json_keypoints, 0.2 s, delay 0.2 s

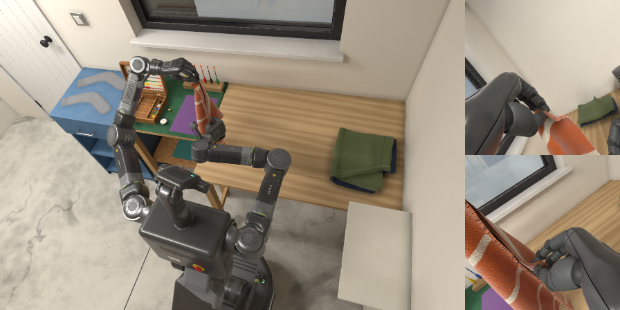R 507 117 303, 63 62 -47, 70 -71 0, 0, tips 17 46 122, 25 57 126, 4 54 124, -13 51 122, -28 53 110. L 547 165 502, 12 -66 -74, -14 73 -67, 0, tips 8 -49 120, 18 -56 125, 3 -58 127, -13 -50 122, -27 -51 109. Base. Camera -249 -433 1401, 47 30 -83, 34 -93 -15
{"right": {"points": [431.2, 43.0, 359.2, 499.6, 124.4, 302.7, 513.6, 110.1, 302.6], "thumb": [17.4, 46.2, 122.0], "index": [25.1, 57.2, 125.5], "middle": [3.8, 54.5, 124.2], "ring": [-12.7, 50.7, 121.6], "little": [-28.0, 52.9, 109.5]}, "left": {"points": [531.9, 245.0, 590.6, 545.2, 172.7, 495.2, 547.9, 158.2, 508.7], "thumb": [8.4, -48.5, 120.3], "index": [17.9, -56.1, 125.2], "middle": [2.8, -57.7, 127.1], "ring": [-12.9, -49.6, 122.1], "little": [-27.5, -51.0, 109.2]}, "base": [0.0, 0.0, 0.000]}

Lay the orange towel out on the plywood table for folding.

{"right": {"points": [439.4, 24.2, 368.4, 506.1, 104.6, 308.5, 520.6, 90.8, 309.4], "thumb": [18.9, 71.4, 107.7], "index": [19.4, 39.1, 117.0], "middle": [4.1, 48.1, 121.0], "ring": [-12.7, 50.6, 121.6], "little": [-28.0, 52.8, 109.5]}, "left": {"points": [536.7, 243.4, 589.2, 549.0, 171.3, 493.6, 551.4, 156.6, 507.0], "thumb": [18.8, -71.4, 108.0], "index": [20.1, -36.6, 116.6], "middle": [4.6, -44.4, 119.9], "ring": [-12.9, -49.5, 122.1], "little": [-27.4, -50.9, 109.3]}, "base": [-0.1, 0.0, 0.000]}
